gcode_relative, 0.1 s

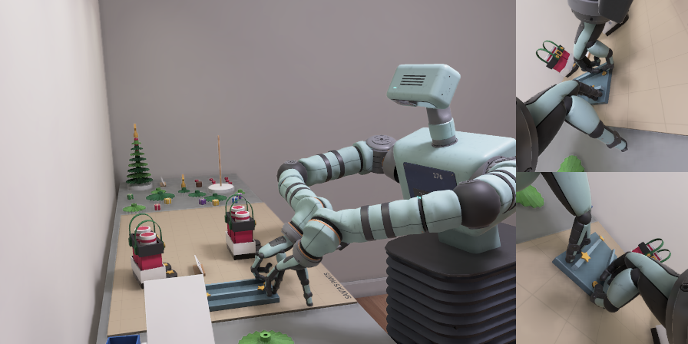R 650 -27 28, 18 -4 -98, 95 -25 19, 2, tips 15 28 91, 15 50 91, 5 36 61. L 647 81 31, 1 -1 -100, -42 91 -2, 81, tips 13 11 103, 18 -88 105, 3 -90 105. Base. Camera 1199 1018 539, -45 -87 -20, -89 46 -3

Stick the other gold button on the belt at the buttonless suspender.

G4 P0
